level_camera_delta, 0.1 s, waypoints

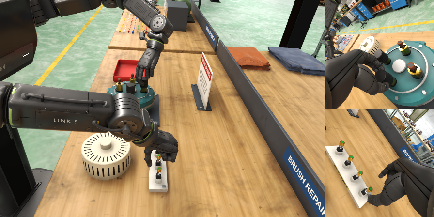R 26 461 441, 0 100 0, 91 0 42, 30, tips 13 10 105, 12 69 105, 5 37 62, -9 33 56, -18 33 50. L -41 420 799, 0 100 2, 45 -2 89, 25, tips 12 -20 104, 20 -57 105, 6 -57 106, -8 -34 49, -18 -33 44. Base. Camera 1435, 4 56 83, 100 -7 0

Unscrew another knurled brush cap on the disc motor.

R501500501500501500501t499499500i500501500m500500500r500500500l500500500 L501499499499390499485t501490498i499504499m499506497r499498499l500498499 B500500500
